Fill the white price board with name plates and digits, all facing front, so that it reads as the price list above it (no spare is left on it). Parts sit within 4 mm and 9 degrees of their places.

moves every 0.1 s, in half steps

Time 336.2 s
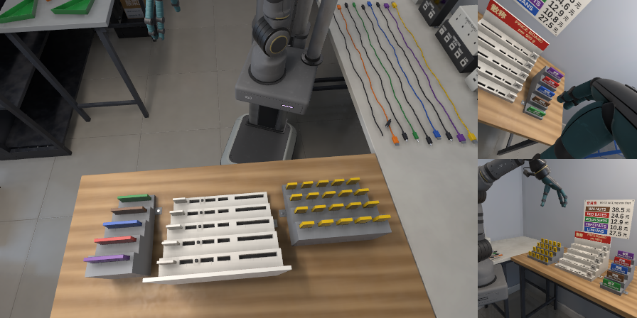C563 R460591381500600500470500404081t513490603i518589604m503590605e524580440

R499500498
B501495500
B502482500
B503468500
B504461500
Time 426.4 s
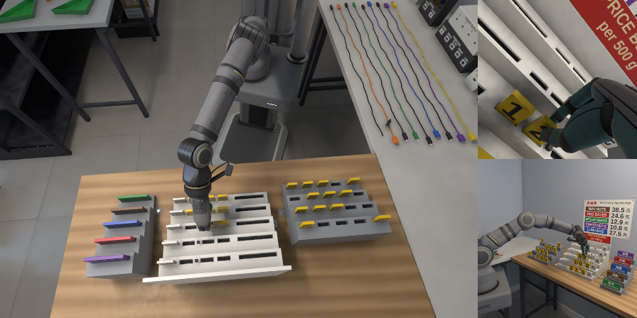C563 R475675288498600492502493400000t513531604i514547606m506538552e503612389

hold
hold
Rt501505499i500495498
Rt500501500i500499500
Rt500499500i500501500
Rt500499500i500502500
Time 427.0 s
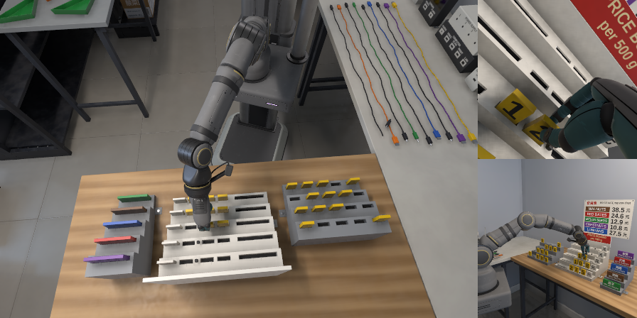C563 R475675289498600492502492400000t513530605i514548606m506538552e502612389

Rt500498500i500502500
Rt500497500i500503500
Rt500494500i499506500m500499502
Rt500496500m500499505
Ri499503500m500500506
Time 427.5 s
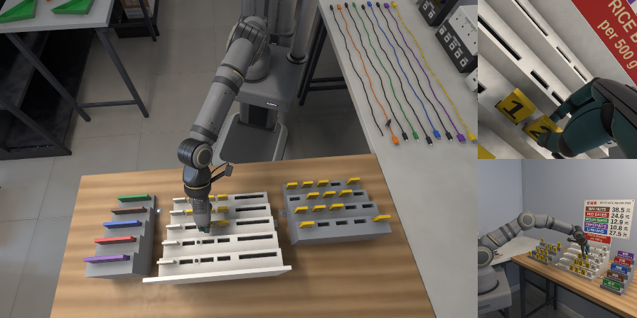C563 R475675289498600492502493400008t513525605i514554606m506537554e502613388

Rm499501504
Rm499500504
Rm500499503
R498494501m500499503
R498482501m500500502
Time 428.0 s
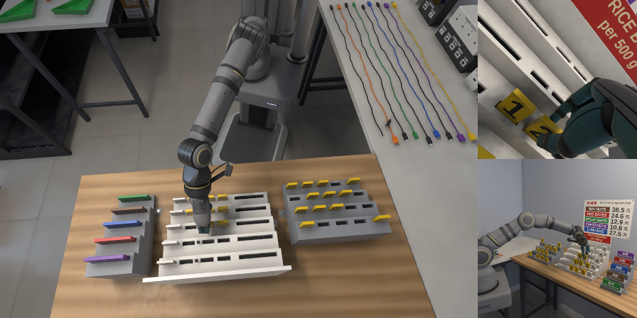C563 R475675289498600492502493400008t513524605i513555606m505536561e502612389

R506468504
R520452511
R542450523
R573464539497498499500
R596486553
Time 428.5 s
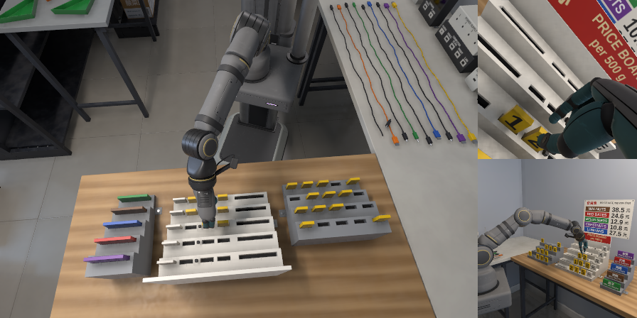C563 R481667291498600492502492400009t513524605i513555606m505537562e506606392

R610506560
R616518564500496500500
R616524564
R616528564499496498500
R614528563
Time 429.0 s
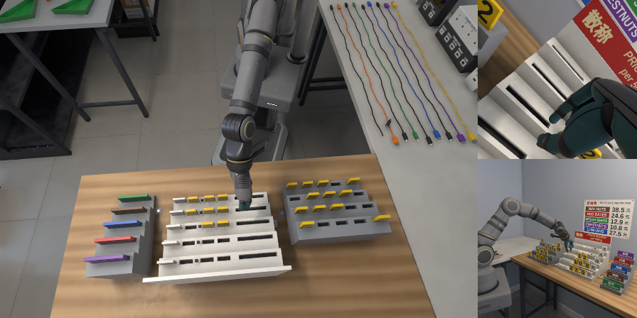C563 R503670303498600491504491401009t513524605i513555606m505537562e516595404

R614528563499498498500
R614528563499498498500
R614530563499496498500
R613534561
R604538556
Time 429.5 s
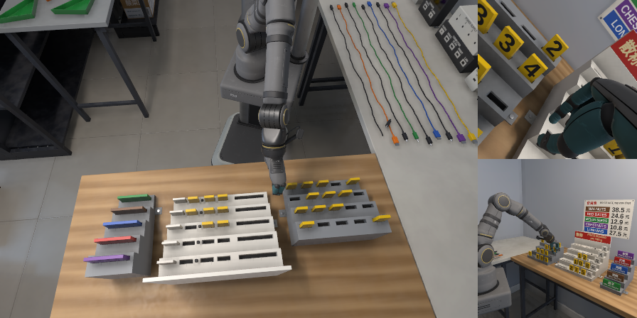C563 R526676316499599489506489401009t513524605i513555606m505537562e523590413

R588548548499498498500
R562554534499498498500
R535556520
R515550509
R503536503499498498500
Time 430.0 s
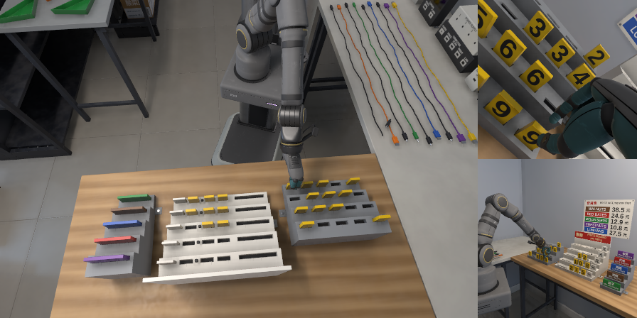C563 R539686322500599489507489401009t513524605i513555606m505537562e528591412

R500524500
hold
hold
hold
R498498501
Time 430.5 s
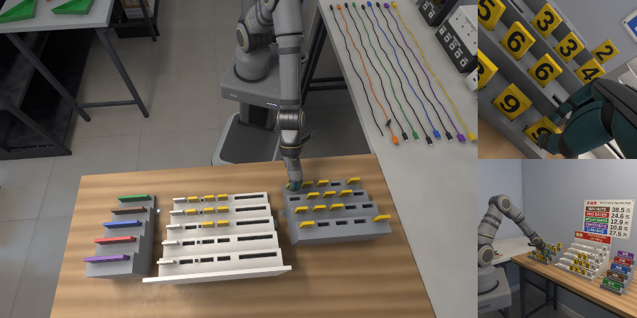C563 R539689322501599489508489401009t513524605i513555606m505537562e525592410

hold
Rt500503500i500496500
Rt500506500i500493500
Rt500506500
Rt500506500i501493500
Rt500506499i501493499
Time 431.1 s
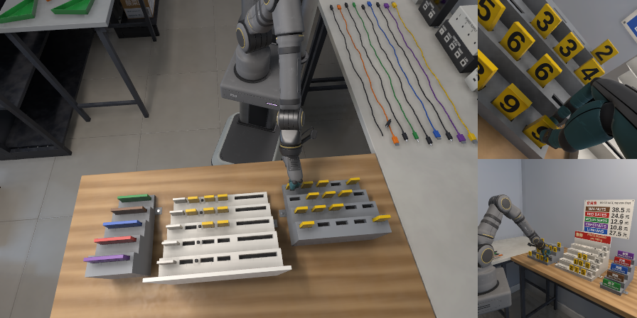C563 R539689322501599489508489401000t513530605i513548607m505537562e525592410

Rt500503499i501495499
Rt500507498i501492497m500500499
Rt501509496i502491496m500500497
hold
R498488501t501511497i502490497m500500497
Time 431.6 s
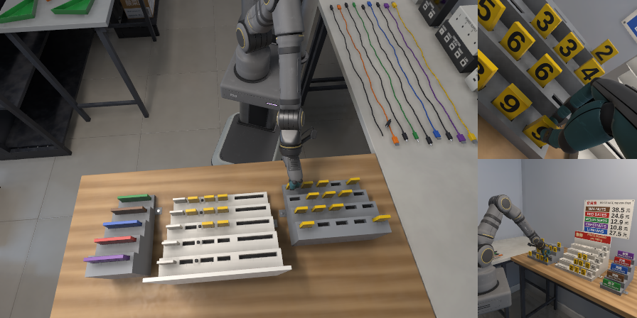C563 R539689323501599489508489401000t513531604i514547606m505537559e525592410

R497474499t501510497i501490497m500500497
R495450498
R487428495
R463414485m500500498e514484538
R435410471e498486525
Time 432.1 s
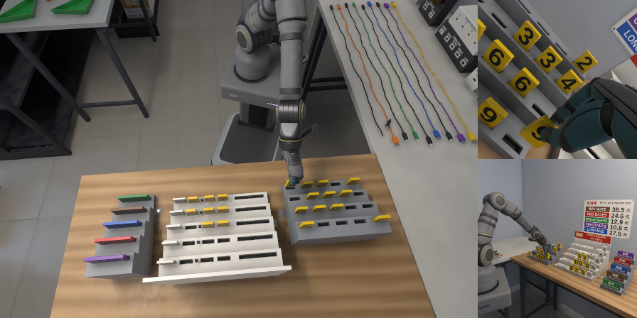C563 R536678321501599489507489401000t513531605i514547606m505537556e527589416

R406422457e477492501
R387440450m500500498e462500482
R377456446503502501500e455508467
R374466443e456514458
R371470442m500501499e457520451
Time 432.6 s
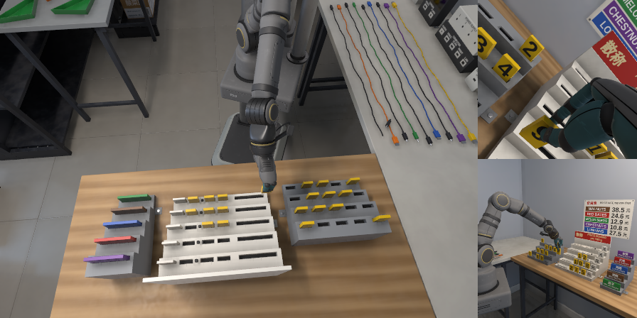C563 R514667311500599490507490401000t513531605i514547606m505537554e521589413

R371470442e457526449
R370472444e458532446
R372472444
R372472444
R372472444
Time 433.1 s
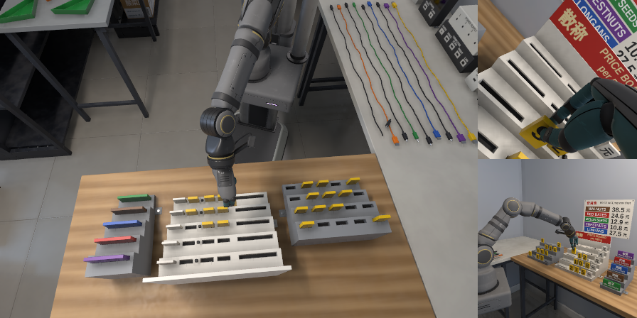C563 R489661299501600490507490401000t513531605i514547606m505538553e513596402

R372476444500502500500
R374484443
R387502450
R407524459
R436540473
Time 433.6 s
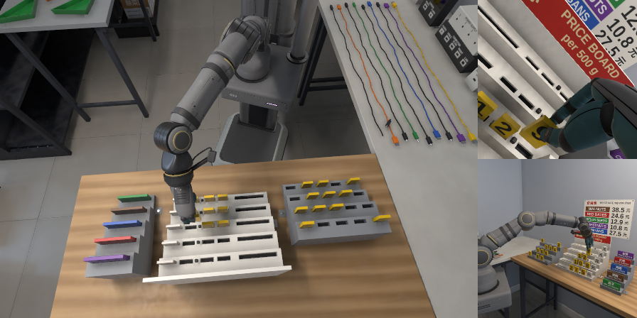C563 R467661289501600491506491401000t513531605i514547606m505538553e499611390

R460548482
R481542491
R492530497
hold
R498506501
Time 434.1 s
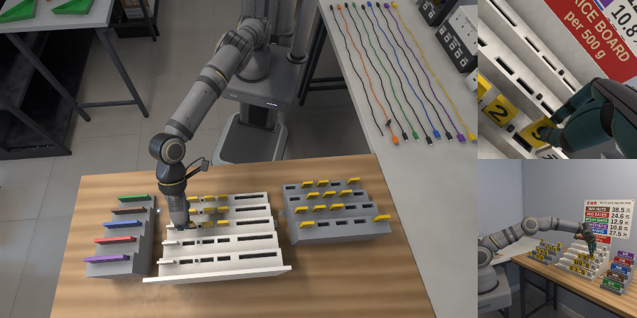C563 R463668288500600490506490401000t513531605i514547606m505538553e495618387

hold
R500500500
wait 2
R500500500
R498504501497500499500
R499510503495500498500
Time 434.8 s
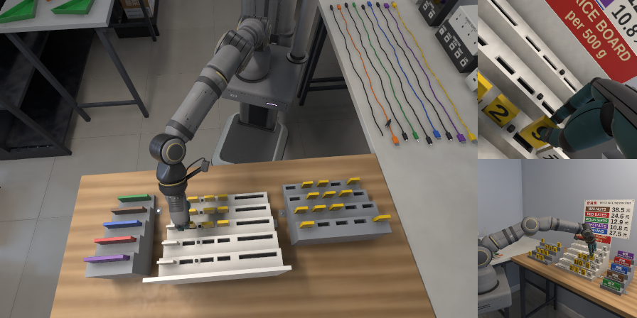C563 R463669288501599490506490401000t513531605i514547606m505538553e495618387

R497512503
R499514503
R498514501
R498516501
R498516501
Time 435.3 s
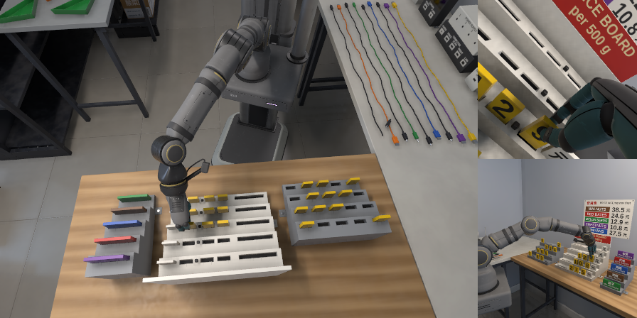C563 R463672288501599488506488401000t513531605i514547606m505538553e495617388

R498514501
R500514500
R500512500
hold
hold
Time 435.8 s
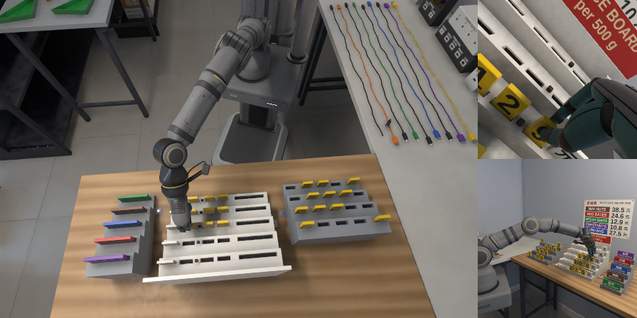C563 R463674288501599488506488401000t513531605i514547606m505538553e494618387

hold
Rt501507498i501491497
R498500501t500503499i500497499
Rt500499500i500501500
Rt500499500
Rt500498500i500502500
Rt500498500i500502500
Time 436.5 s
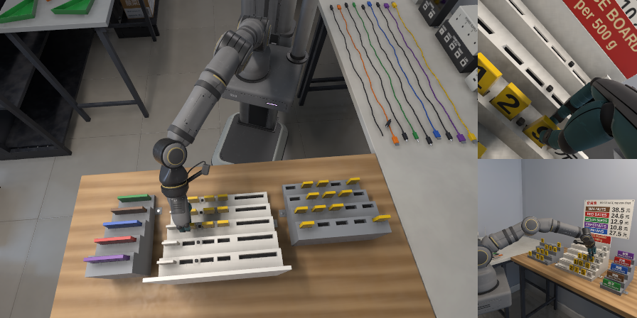C563 R463674288501599488506488401002t513529605i513549606m505538553e494618387

Rt500495500i499506500m500500501
Rt500495500i499507500m500498503
Rt500497500i499505499m500497504
Ri500502499m500500504
Rm500500504
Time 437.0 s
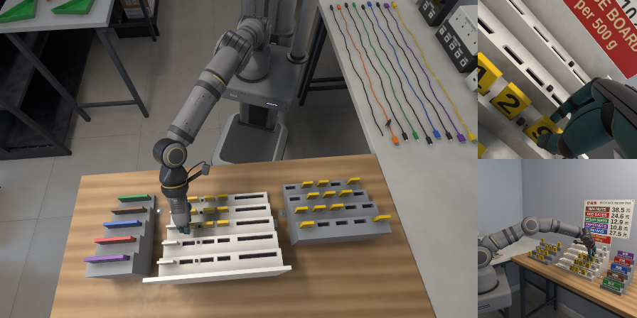C563 R463675288501599488506488401009t513524605i513555605m505536558e494618387

Rm500500503
Rm500499503
R500490500m500500502
R501480502
R501464508m500501501
R504452520m500501501
